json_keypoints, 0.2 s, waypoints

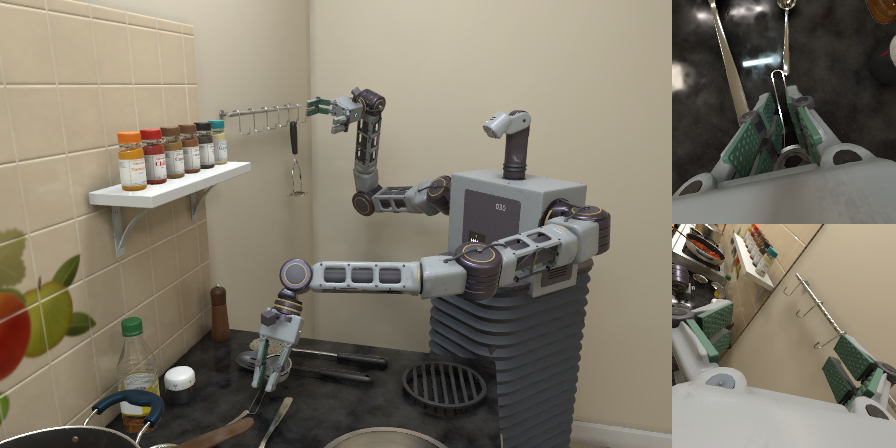R 440 -412 547, 96 21 -17, 26 -89 39, 112. L 857 101 38, 48 26 -84, 73 -65 21, 17. Camera 1219 1022 643, -49 -83 -26, -86 50 0
{"right": {"points": [324.0, -437.1, 567.9, 422.7, -353.9, 521.9, 456.7, -470.7, 573.0]}, "left": {"points": [800.0, 69.4, 139.0, 870.5, 88.8, 42.0, 843.6, 112.9, 34.3]}}

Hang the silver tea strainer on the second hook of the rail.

{"right": {"points": [323.9, -437.0, 567.8, 422.6, -353.9, 521.8, 456.6, -470.6, 573.1]}, "left": {"points": [799.5, 69.8, 139.1, 863.9, 94.6, 40.4, 849.4, 107.6, 36.2]}}
